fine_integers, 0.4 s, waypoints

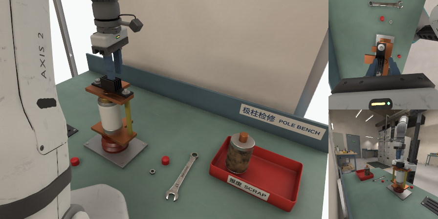R 207 492 311, 0 0 -100, -63 -78 0, 32. Base. Camera 162 -135 594, 25 79 -56, 95 -30 0
20684,49231,31094,-29606,10475,-45,3206,0,0,0

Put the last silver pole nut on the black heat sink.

25239,41822,25346,-31384,1864,-12,3206,32,1,-1
